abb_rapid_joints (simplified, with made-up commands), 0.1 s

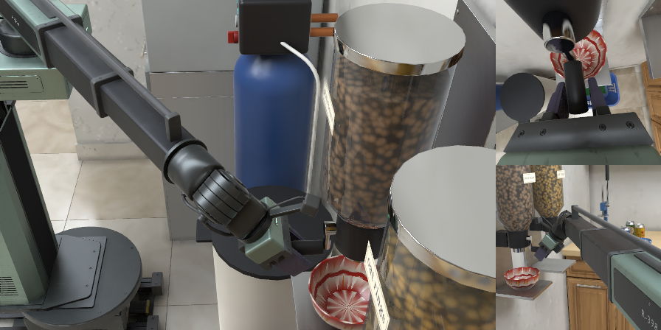R joints 56 222 222 36 -69 -63, 642 -699 1100, 66 0 -75, 0 -100 0, 33. Torso joints 768. Base. Camera 535 -1331 1836, 3 76 -65, 100 -4 0
MoveAbsJ [56.0,221.7,221.7,35.8,-68.5,-63.3], v10, fine, tool0;
g_MoveTo 33.3;
Set_torso [768.0];
Set_base [0.0,0.0,0.0];

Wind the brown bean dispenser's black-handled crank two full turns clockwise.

MoveAbsJ [55.6,224.0,224.0,35.8,-68.2,-63.0], v100, fine, tool0;
Set_base [-0.1,0.0,0.0];
